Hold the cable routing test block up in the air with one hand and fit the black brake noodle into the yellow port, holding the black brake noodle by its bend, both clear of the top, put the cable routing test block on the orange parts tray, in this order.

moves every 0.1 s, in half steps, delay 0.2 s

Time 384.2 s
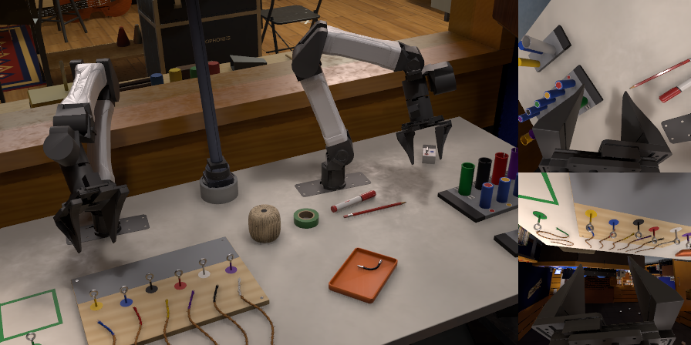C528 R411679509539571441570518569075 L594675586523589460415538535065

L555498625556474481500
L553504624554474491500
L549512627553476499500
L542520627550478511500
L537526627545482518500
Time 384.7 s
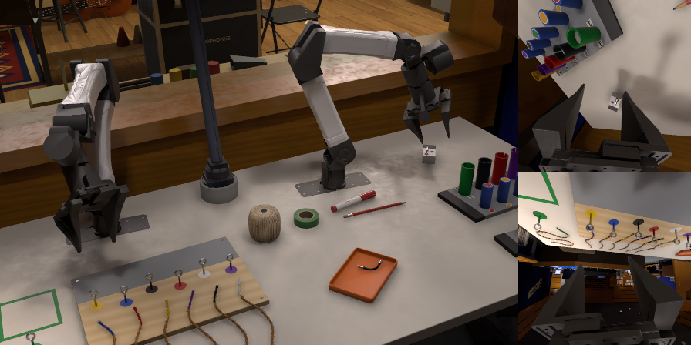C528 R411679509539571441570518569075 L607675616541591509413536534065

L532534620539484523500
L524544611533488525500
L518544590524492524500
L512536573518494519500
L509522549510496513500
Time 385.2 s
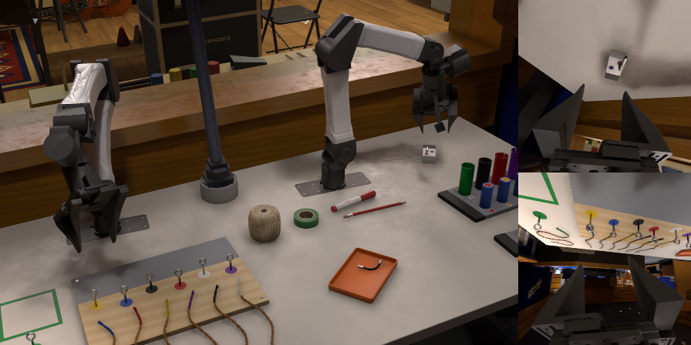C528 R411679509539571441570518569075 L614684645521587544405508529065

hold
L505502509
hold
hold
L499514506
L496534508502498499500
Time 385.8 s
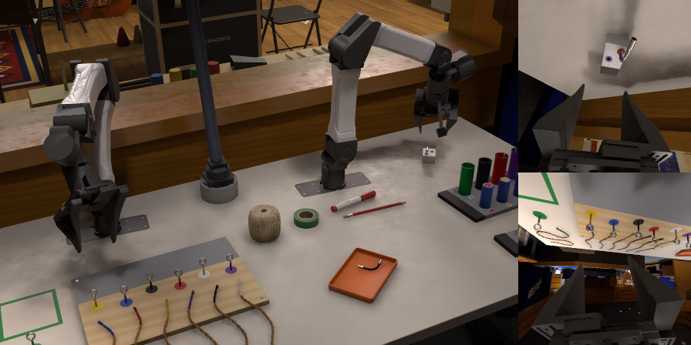C528 R411679509539571441570518569075 L615688653513586549404499527065

L493558508
L493572511501496502500
L496568511
L496554511
L499534508
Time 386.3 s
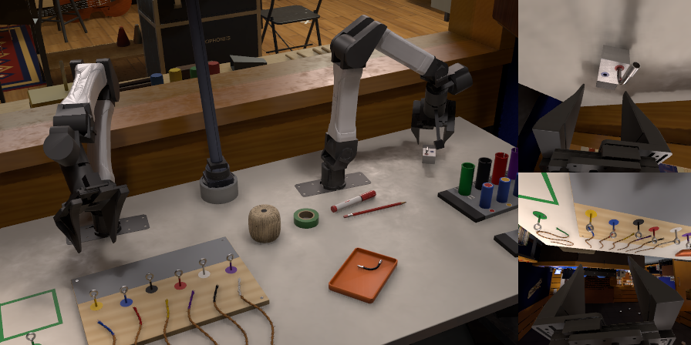C528 R411679509539571441570518569075 L614699654513586550403500526065

L498518504
hold
hold
L497506502498500501460
L497506502498500501460
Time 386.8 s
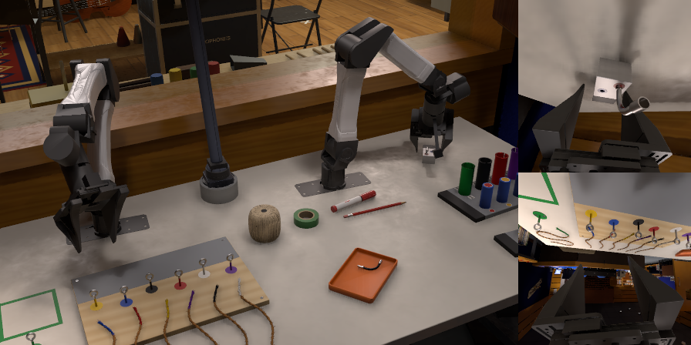C528 R411679509539571441570518569075 L615704655513586550403500525065

L497506500498500501460
L497506500501500502465
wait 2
L494482499500502503500
L492454493500508503500
L493418485498528501500
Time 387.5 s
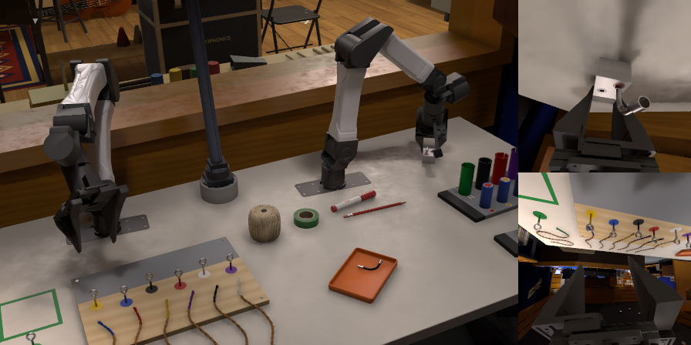C528 R411679509539571441570518569075 L615704655513586550403500525035

L500388474499548498500
L501382453498562497500
L496394427499566498500
L486420402498568501500
L483442388498568501500
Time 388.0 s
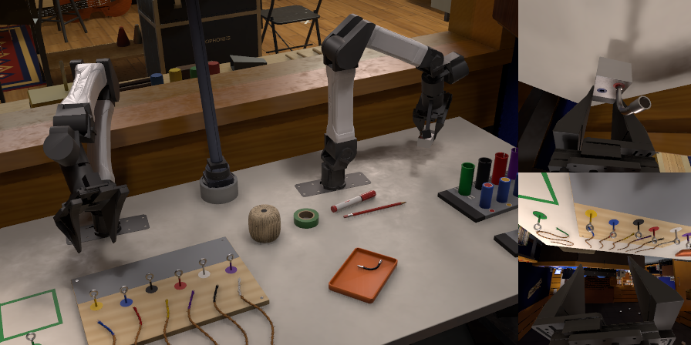C528 R411679509539571441570518569075 L612687649522588542414497551035

L481462382497568500500
L480476381499568498500
L477486381499566498500
L471492380497568500500
L462494382497568500500
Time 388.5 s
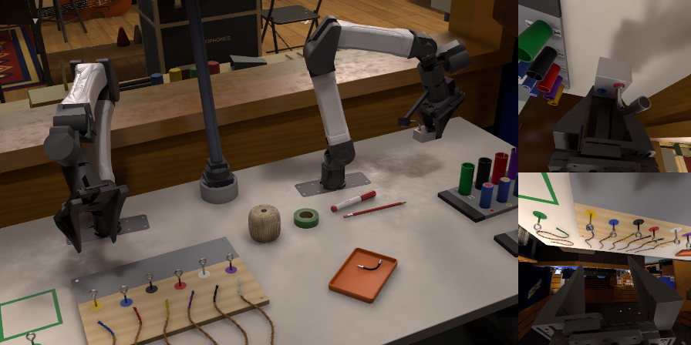C528 R411679509539571441570518569075 L608676622540589522456497590035

L455494382498568501500
L449498387498568501500
L444502391497568500500
L437500394497568500500
L433498393496568498500
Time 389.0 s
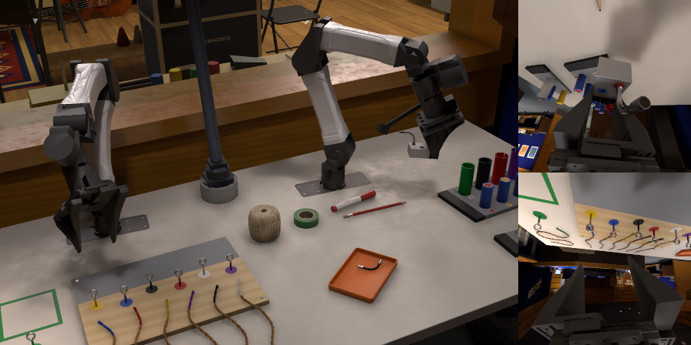C528 R411679509539571441570518569075 L599675593543590496513499599035

L429500398496568498500
L423504400496568498500
L419506404496568498500
L415508406497568500500
L412510409497568500500
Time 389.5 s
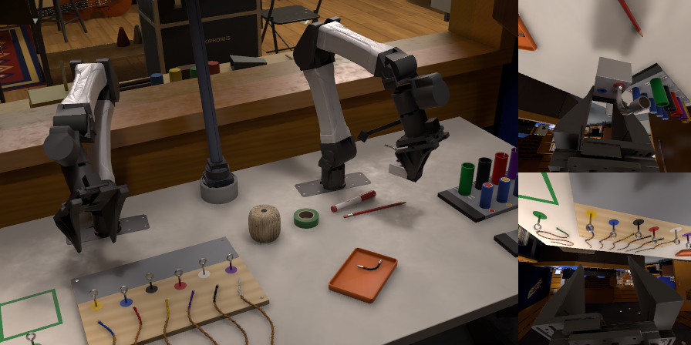C528 R411679509539571441570518569075 L581677568532591472565501576035

R503500500500498500500 L411508407497570500500
R519496498501490502500 L408502407494570499500
R539492495504480502500 L405498409493568498500
R563488493505468503500 L400498413492568499500
R576488493507460502500 L397500416492568499500
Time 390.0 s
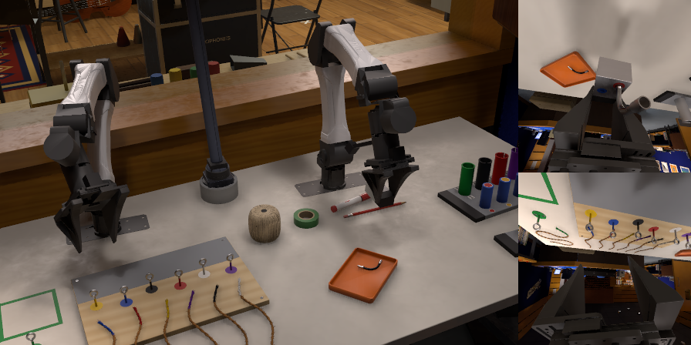C528 R412679509540571442569518570075 L559681547510591460596502527035

R582488494507458502500 L395502420494568499500
R583490495508456504500 L391504423494568499500
R587492494508454504500 L389504425493568501500
R588496492508454504500 L390508429491568502500
R586498493508456504500 L394518434491568502500
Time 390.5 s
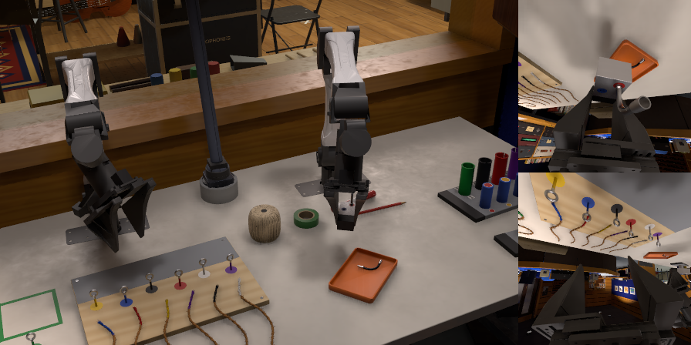C528 R430676508554575462542515589075 L534683529486590459595501470035

R584498497508456504500 L398530438491568502500
R586500499508456504500 L412548447492566503500
R584504497508454504500 L432560457492558503500
R586508496508454504500 L458554472494542502500
R585510494508454504500 L475538481494524502500
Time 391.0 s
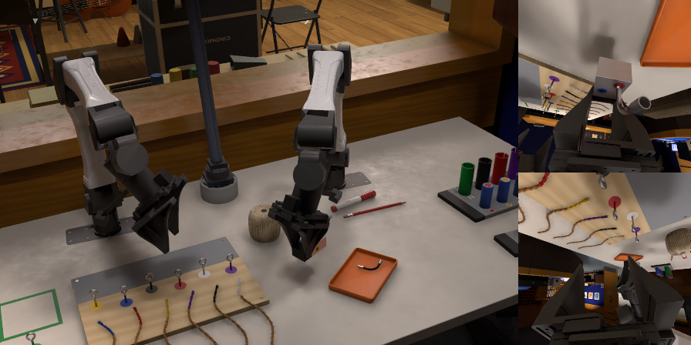C528 R451675506561578490505509599075 L510691515464589471564501423035

R585510494508456504500 L486524486495512504500
R582508494507456502500 L490520487
R572508497507462502500 L491522495
R557510498507470502500 L495522497
R534508501504482502500 L495514497
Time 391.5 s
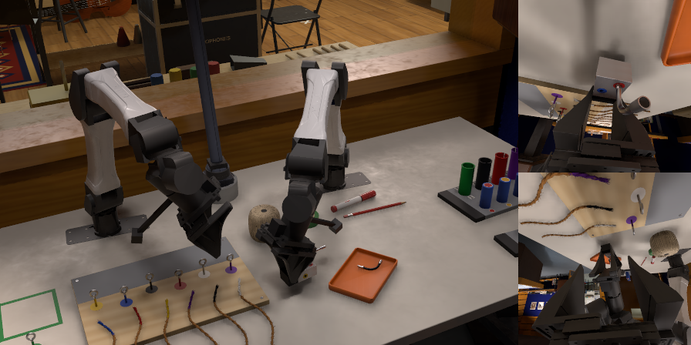C528 R471676504557580517467503594075 L505702512458588478547500412035

hold
hold
hold
R504500499500500500490 L498500497498502501517
L500500500500500500500
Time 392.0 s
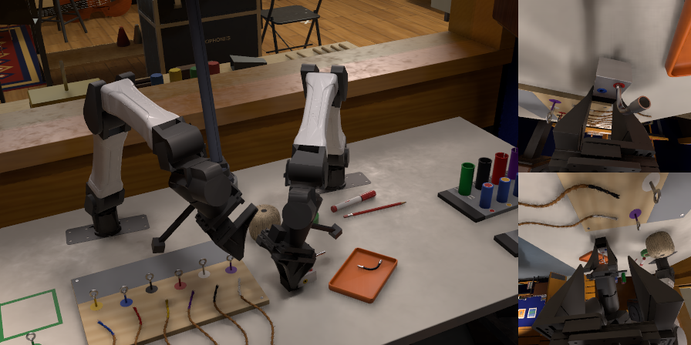C528 R478677504553580527455500589075 L505705512458588478547501412035

R503502500
L498498501
L501480502
L501458504
L508424504498500501500
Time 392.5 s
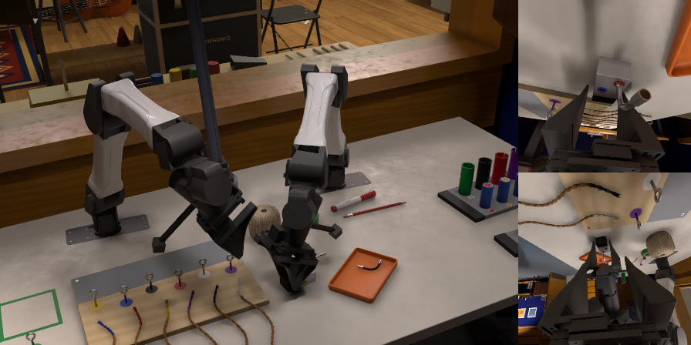C528 R478677504554580527455500589065 L505705512458588478548501412052

R504504502 L522402503495498504500
R521514507 L553404509494496505500
R539526510500498500500 L581426518495496504500
R559538517501498502500 L601462525497496502500
R570544521502498503500 L608492527497496505500
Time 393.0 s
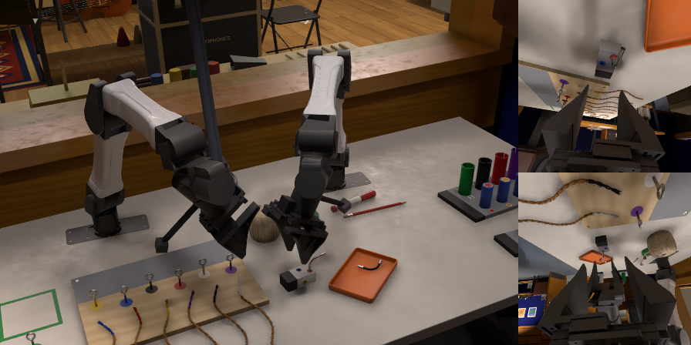C528 R481678505554580527454501589065 L512688514457587476549500413052

R576548522 L613514530498496507500
R575544520498498501500 L614522532498496507500
R566538516498498501500 L608526530498496504500
R556530512 L598526527498496504500
R536520507 L579526522498498504500
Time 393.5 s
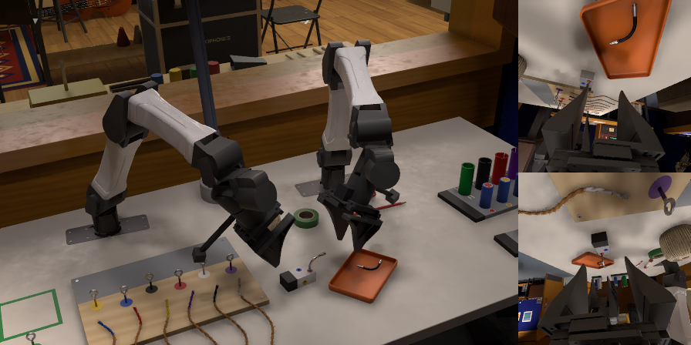C528 R497688510552580529453499588065 L540689520455585472553500415052

L559526517498498504500
L531522514
R503504498 L511514507
hold
hold
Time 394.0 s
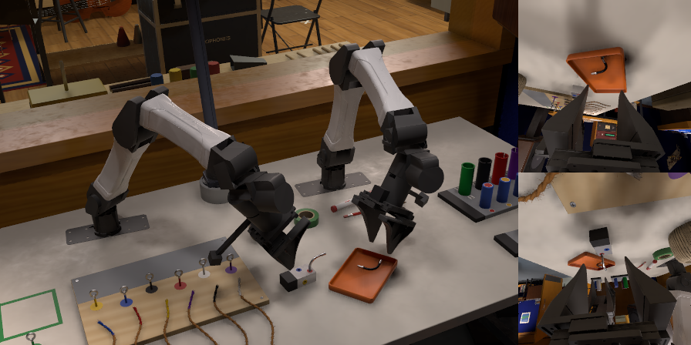C528 R503691512552580529452499588065 L555693523454583469555499416052

R506526498500500500500 L490526497502504503469
R510548497503498500500 L485548494501506504500
R512568503 L485560494504508505500
R512574508506498501500 L488556497502508503500
R508566507 L490544497
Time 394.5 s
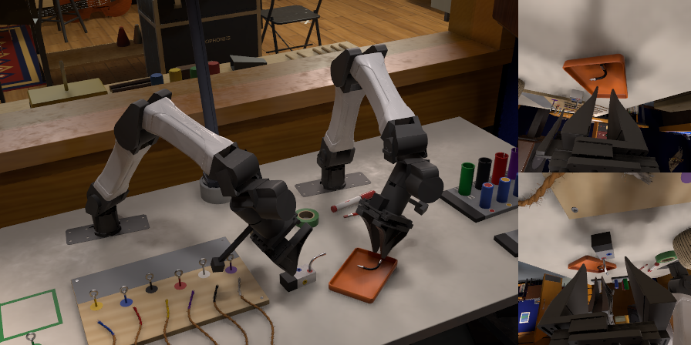C528 R504696511552580530452498588065 L554699523452583471553501415021

R508548507 L493532501
R505528506 L494520499501502502500
hold
hold
R500508503
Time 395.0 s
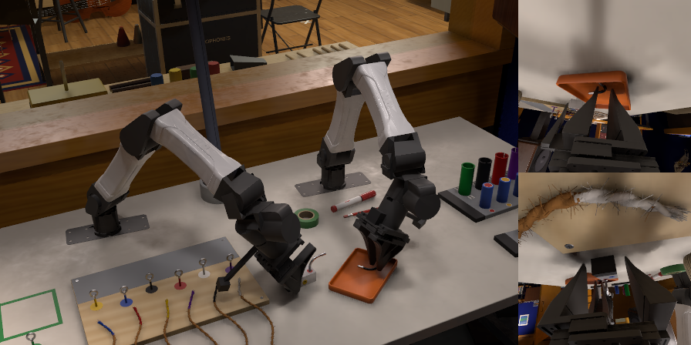C528 R506707512552580531452497587065 L552706522451583473551502414021

R500508503501500502460 L496512501501502502479
R501508504501500502460
R501508502500500500460
R501508504501500502465 L495514504
R500508503501500502500
hold
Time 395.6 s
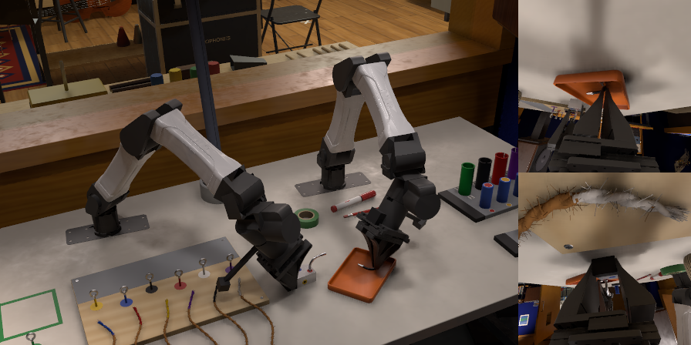C528 R506707512552579531452497588035 L552706522451582472550501414004

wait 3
R501486502501502502500 L495490504504498502500
R503462500505506503500 L492468506505492503500
R506436498512522506500 L486446508508476504500
R513422494518540506500 L482434509509458505500
R517424492523552507500 L473436511512444508500
R517432489526558507500 L468454515513440513500
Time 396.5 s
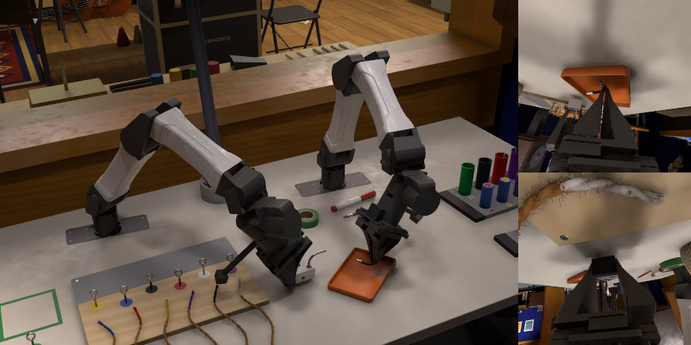C528 R505702512550580531458491590035 L551702523451583473556506418004

R517442486527560509500 L462472517512438516500
R519452485529558508500 L463480514511438517500
R522458485529558505500 L460480511509438521500
R523460487529560505500 L461482508507438522500
R526460487531560504500 L461484503506438526500
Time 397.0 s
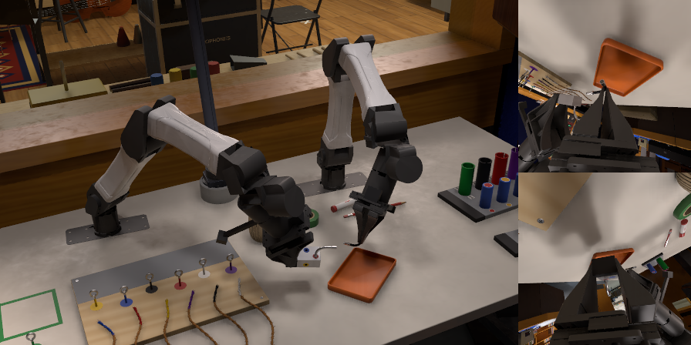C528 R507690511555580524506467594035 L543691526460582459587521456004

R529460485531558501500 L462484500504440528500
R530458484531558501500 L462484494502442532500
R535458483531558501500 L464484490502444534500
R538458483532558498500 L466486486501444537500
R537458486532556495500 L468484482500446538500
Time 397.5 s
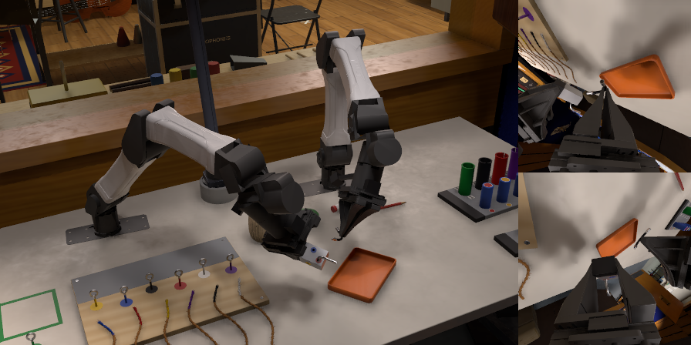C528 R512684508559579517552447566035 L534688527467576444590544505004

R540458486535558495500 L469484476498448540500
R543458486533558494500 L470486472498450542500
R546452487532556492500 L474488470498452545500
R545448482533556490500 L478488469496454547500
R547440486533556487500 L481486466496454549500
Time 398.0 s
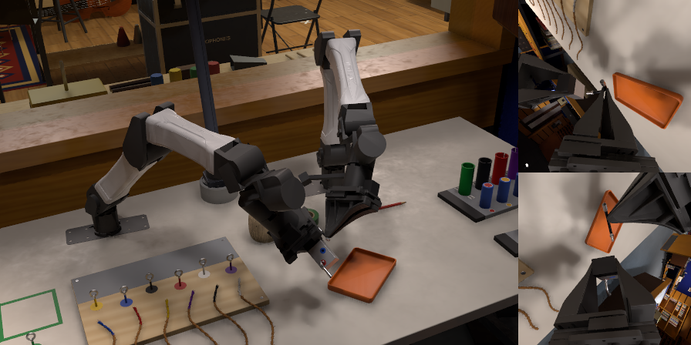C528 R520678506563577510576436515035 L526684522472566430559569541004

R548440490533554487500 L484486467496458549500
R547436496533552484500 L488488466497460551500
R545434495530548484500 L494494469496464549500
R539434495525540483500 L497498477498472542500
R531438494518528484500 L500498484498480532500
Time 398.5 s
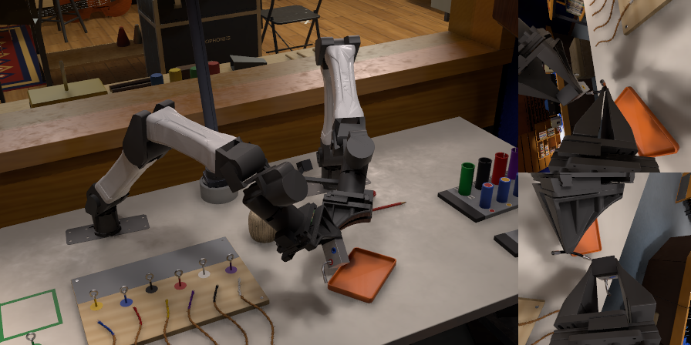C528 R529672503567574502568440458035 L522681514475552419508585552004

R522446495506516485500 L500498490498488520500
R513454497
hold
hold
L506500498504504499500
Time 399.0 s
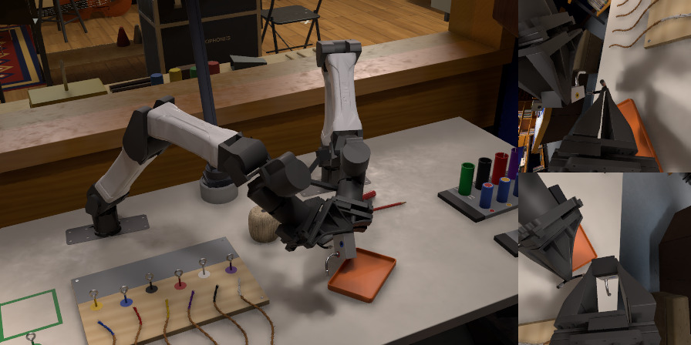C528 R534668502570572498554446435035 L522680510477545414479584550004

L512494493506506498500
L515490490506508498500
L515488490506508498500
L511492494
hold
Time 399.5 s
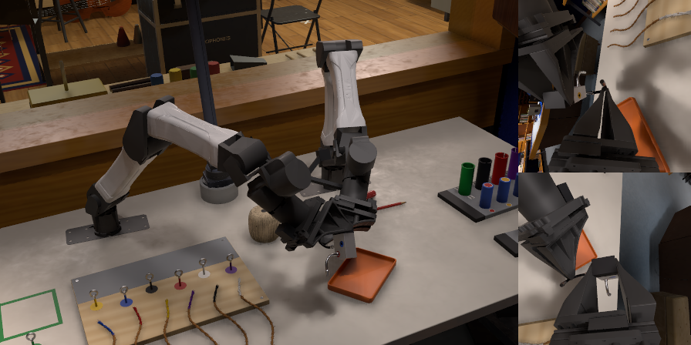C528 R534668502570572498554446435035 L524679510474548417482583553004

L502500499
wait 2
L505498496501500502500
L506498495
L506498495501498502500
hold
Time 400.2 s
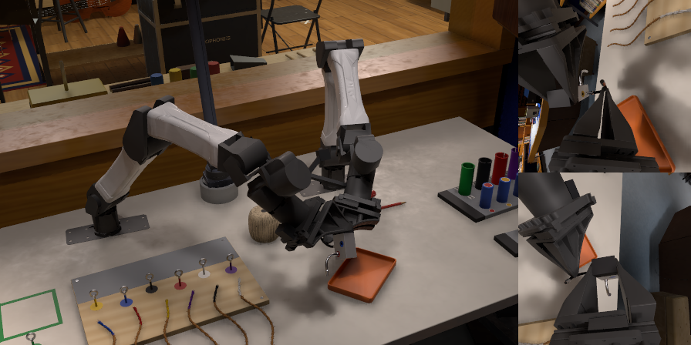C528 R534668502570572498554446435035 L525678509473550418483582555004

hold
L503496495498500501500
L507492492496498501500
L507488489494498502500
L506488488494498502500
L507488489
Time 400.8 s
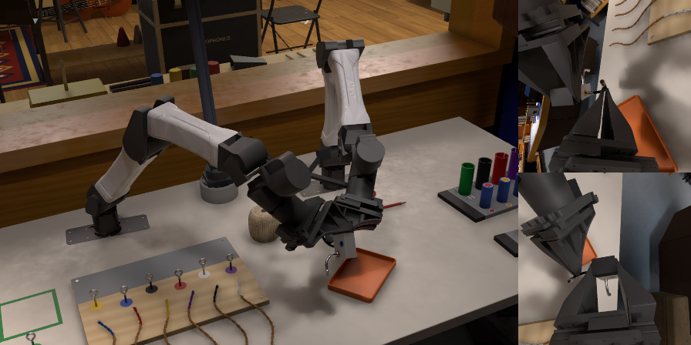C528 R534668502570572498554446435035 L526678508473548417482582554004

L507486489
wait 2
L505484491
L504484492496498501500
L503484495
L505482496497498500500
L503482498
L502484499497500500500
L503484498
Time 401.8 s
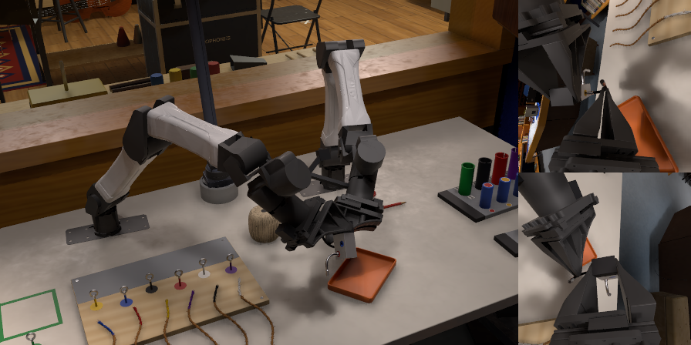C528 R534668502570572498554446435035 L525677508472549417481582554004

L500486497497500500500
hold
hold
L505486493496498498500
L505482491
L507480489494496499500
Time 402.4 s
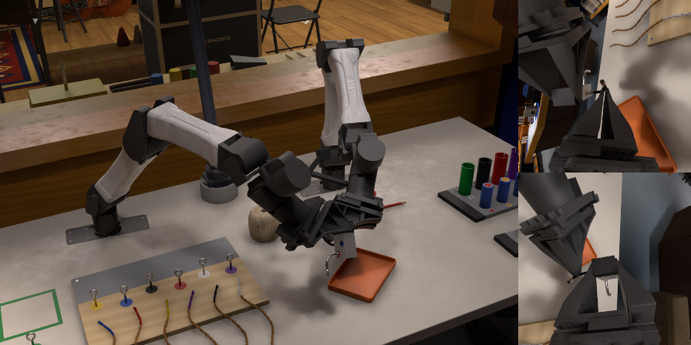C528 R534668502570572498554446435035 L525677508472549418481581555004

L504478489493496498500
L508480488
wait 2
R505470506498498491500 L509474485490496497500
R503480513502498496500 L517466479488494497500
R501488517504496499500 L520460477485494497500
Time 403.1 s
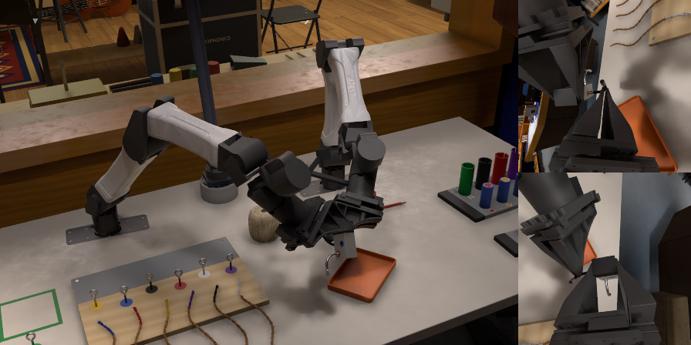C528 R534668502570572498554446435035 L526676508473549417481581555004

R497494522506494501500 L523454471481492495500
R492504529509494505500 L526450469479490496500
R492512535511494507500 L528448468479490496500
R490512533511494507500 L526448469479490496500
R492512532 L525450470
